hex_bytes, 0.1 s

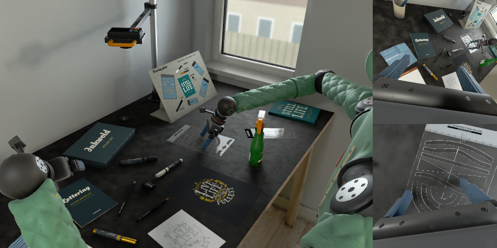R 91 864 1348, -47 88 1, 1 0 100, 110. L -315 537 669, -4 62 79, 92 -28 27, 110. Base. Camera 882, 1 50 87, 100 -1 0

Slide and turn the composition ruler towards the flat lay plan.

82A7CE8167AD801898000800800800800800800000800800800
